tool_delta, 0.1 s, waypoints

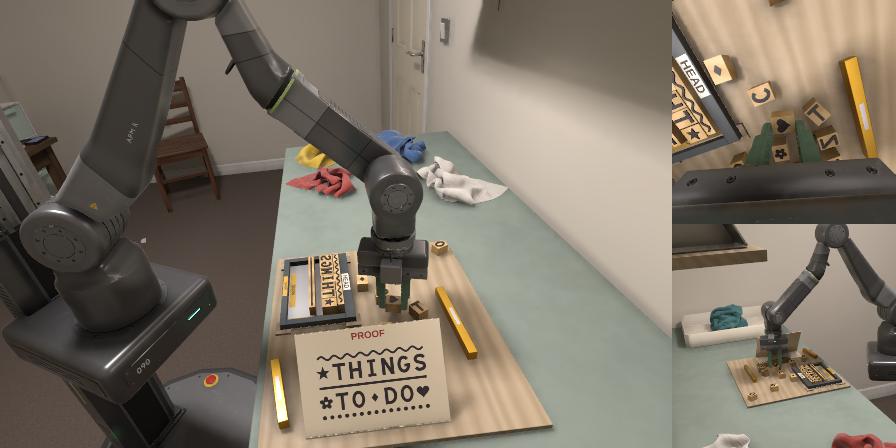R 62 467 478, 0 100 0, 98 0 -21, 28. Base. Camera 519, -5 53 85, 100 9 0

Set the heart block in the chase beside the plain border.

R517467471500500545498 B500499500
